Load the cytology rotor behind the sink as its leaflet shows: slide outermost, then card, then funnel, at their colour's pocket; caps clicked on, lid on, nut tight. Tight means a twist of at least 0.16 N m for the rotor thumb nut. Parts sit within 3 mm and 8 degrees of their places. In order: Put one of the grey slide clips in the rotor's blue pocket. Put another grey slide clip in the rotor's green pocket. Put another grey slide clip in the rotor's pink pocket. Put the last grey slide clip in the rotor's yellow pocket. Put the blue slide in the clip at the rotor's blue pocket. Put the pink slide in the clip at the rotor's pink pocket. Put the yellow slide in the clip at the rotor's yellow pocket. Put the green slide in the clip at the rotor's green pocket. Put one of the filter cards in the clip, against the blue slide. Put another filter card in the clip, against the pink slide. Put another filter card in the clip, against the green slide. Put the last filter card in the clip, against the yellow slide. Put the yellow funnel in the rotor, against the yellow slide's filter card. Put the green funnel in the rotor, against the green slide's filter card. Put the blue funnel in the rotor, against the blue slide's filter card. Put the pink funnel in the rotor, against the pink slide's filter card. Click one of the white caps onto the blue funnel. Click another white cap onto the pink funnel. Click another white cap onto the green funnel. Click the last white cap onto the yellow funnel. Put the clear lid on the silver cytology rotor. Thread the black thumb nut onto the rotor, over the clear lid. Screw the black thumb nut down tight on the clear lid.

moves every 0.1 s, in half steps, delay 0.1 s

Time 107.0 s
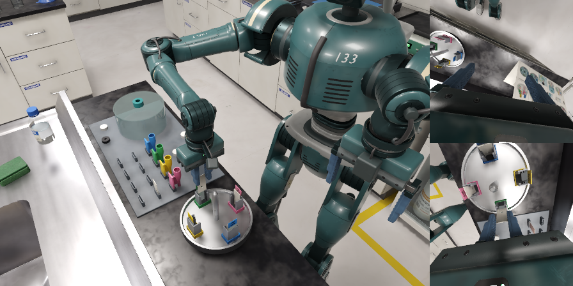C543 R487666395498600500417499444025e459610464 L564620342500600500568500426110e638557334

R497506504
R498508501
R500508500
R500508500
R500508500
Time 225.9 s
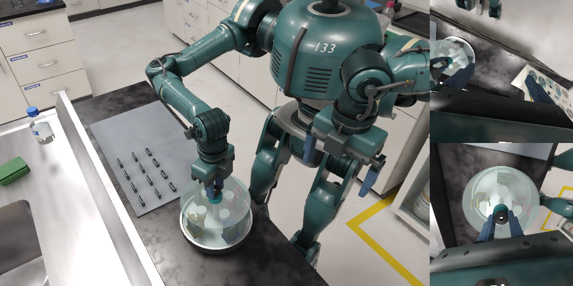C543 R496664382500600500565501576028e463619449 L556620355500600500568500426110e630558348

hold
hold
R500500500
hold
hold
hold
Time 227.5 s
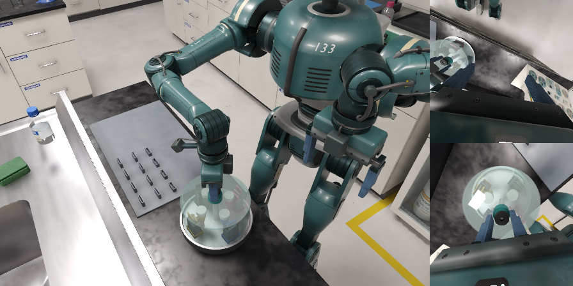C543 R496664382500600500486500599036e463616449 L556620355500600500568500426110e630558348

R500500500500386500500
R500500500497386499500
R500500500499386498500
R500498500500386500500
R500498500500386500500
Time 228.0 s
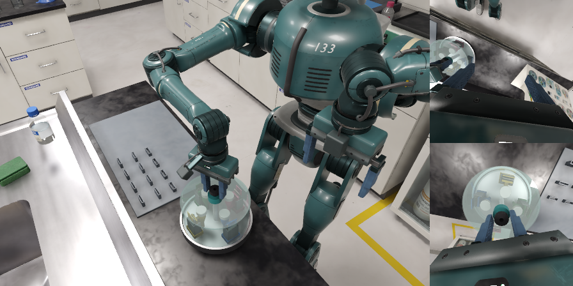C543 R496664382500600500406500533036e462613449 L555620355500600500568500426110e630558348

R500500500500386500500
R500500500497386499500
R500500500499386498500
R500500500500386500500
R500500500500386500500
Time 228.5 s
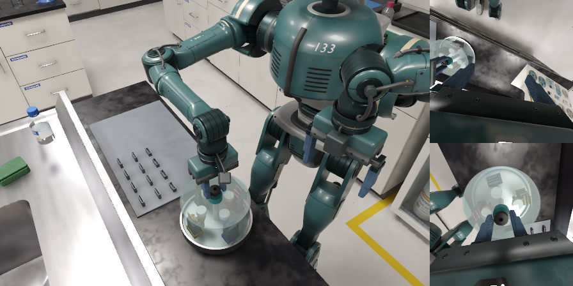C543 R496664382500600500427500432036e462610449 L555620355500600500568500426110e630558348

R500500500500386500500
R500500500499386498500
R500500500499386498500
R500500500500388500500
R500500500500388500500
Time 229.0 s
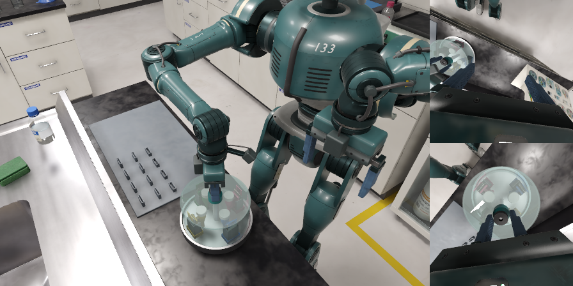C543 R496664382500600500526500403036e462608449 L555620355500600500568500426110e630558348

R500500500500386500500
R500500500499384498500
R500500500499386498500
R498500501498388501500
R500500500498388501500
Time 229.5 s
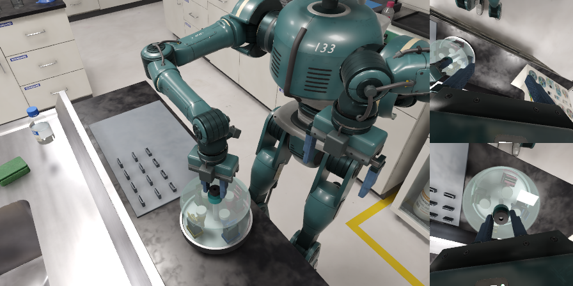C543 R496664382500600499598500478036e461607449 L555620355500600500568500426110e630558348

R500500500500404500486
R500500500500448500500
R500500500500484500500
hold
hold
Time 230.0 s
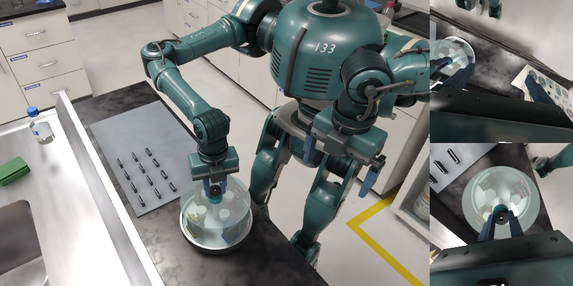C543 R496664382500600500597500523028e461607449 L556620355500600500568500426110e630558348

hold
R498500501500546500490
R498500501500590500500
R498500501500604500500
R498500501502606499500
R498500501502606499500
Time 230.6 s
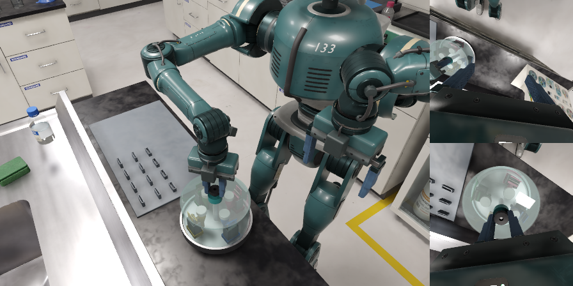C543 R496664382500600499587500451028e461607449 L556620355500600500568500426110e630558348

R498500501501606502500
R498500501501606502500
R498500501500606500500
R498500501502606499500
R498500501502606499500
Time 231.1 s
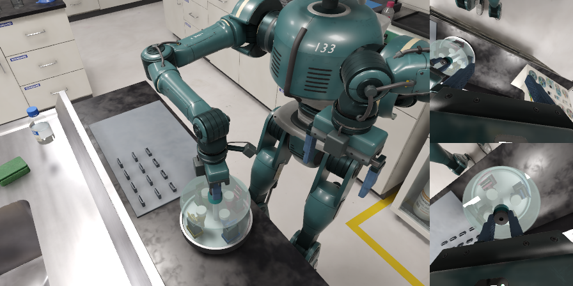C543 R496664382500600499505499400028e461609449 L556620355500600500568500426110e630558348

R498500501501606502500
R498500501501606502500
R498500501502606499500
R498500501502606499500
R500500500503606501500
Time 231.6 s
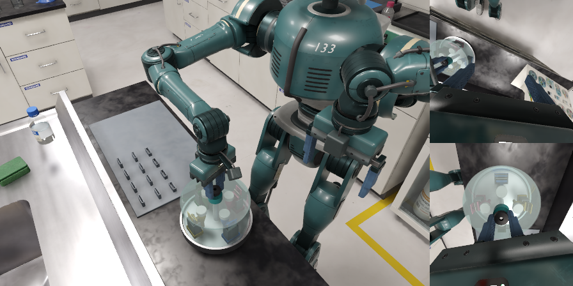C543 R496664382500600499418499442028e461611450 L556620355500600500568500426110e630558348

R500500500503606501500
R500498500500606500500
R500498500500606500500
R500498500500606500500
R499498498500606500500
